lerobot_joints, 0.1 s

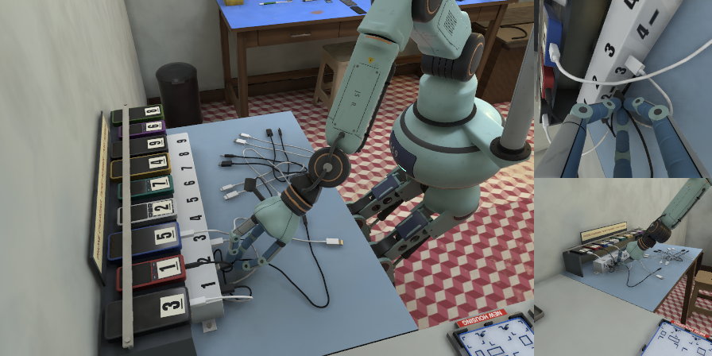R joints -36 40 93 -111 24 -48, 599 352 40, 75 13 -65, -66 1 -75, 5, tips 0 -12 146, 8 5 148, -10 5 148. Torso joints 203. Base. Camera 659 833 672, -18 -73 -66, -97 24 0
{"j1.pos": -35.5, "j2.pos": 39.7, "j3.pos": 92.9, "j4.pos": -111.3, "j5.pos": 24.4, "j6.pos": -47.8, "grip.pos": 4, "thumb_x.pos": 0.0, "thumb_y.pos": -11.5, "thumb_z.pos": 146.3, "index_x.pos": 8.1, "index_y.pos": 5.1, "index_z.pos": 147.7, "middle_x.pos": -9.6, "middle_y.pos": 4.5, "middle_z.pos": 148.1, "t1.pos": 203.3, "forward.pos": 0.0, "left.pos": 0.0, "turn_left.pos": 0.0}

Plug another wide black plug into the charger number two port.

{"j1.pos": -35.6, "j2.pos": 39.5, "j3.pos": 93.6, "j4.pos": -112.1, "j5.pos": 24.7, "j6.pos": -46.8, "grip.pos": 0, "thumb_x.pos": 0.0, "thumb_y.pos": -11.5, "thumb_z.pos": 146.4, "index_x.pos": 5.5, "index_y.pos": 3.4, "index_z.pos": 146.3, "middle_x.pos": -6.2, "middle_y.pos": 4.1, "middle_z.pos": 146.7, "t1.pos": 203.3, "forward.pos": 0.2, "left.pos": 0.0, "turn_left.pos": 0.0}
